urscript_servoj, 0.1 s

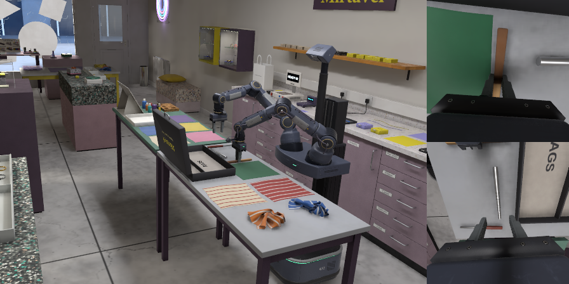R joints 38 38 48 75 -48 83 -81, 529 -351 1011, 0 0 -100, 100 5 0, 50. L joints -37 68 2 68 -21 58 52, 477 -145 866, 0 0 -100, 0 -100 0, 17. Torso joints 518. Base. Camera 1746 2031 1774, -43 -85 -30, -90 43 4
servoj([0.6690, 0.6663, 0.8441, 1.3019, -0.8369, 1.4447, -1.4128]) # right
rq_move(139) # right
servoj([-0.6545, 1.1888, 0.0372, 1.1852, -0.3652, 1.0179, 0.9003]) # left
rq_move(216) # left
set_torso([0.518])
set_base([0.000, 0.000, 0.0000])

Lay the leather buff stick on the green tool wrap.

servoj([0.6672, 0.6680, 0.8437, 1.2993, -0.8367, 1.4464, -1.4129]) # right
rq_move(162) # right
servoj([-0.6537, 1.1578, 0.0442, 1.1947, -0.3661, 1.0415, 0.8764]) # left
rq_move(229) # left
